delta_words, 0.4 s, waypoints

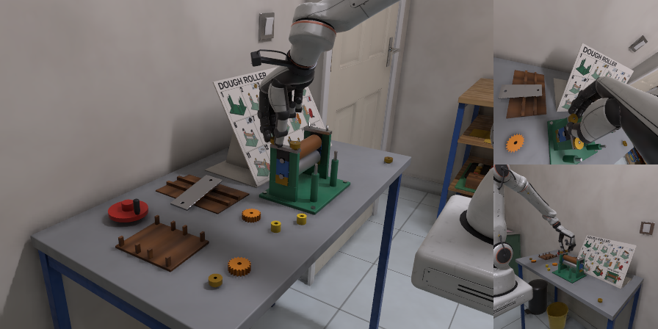R 70 329 987, 1 100 0, -30 0 95, 19, tips 21 45 177, 33 85 178, 9 86 178, -14 57 93, -31 56 84. Base. Camera 496, 0 38 93, 100 -1 0

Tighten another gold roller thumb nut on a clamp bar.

R right 0 cw 9 close 18t502520494i499490497m500490496r500500496l501501496 B500500500
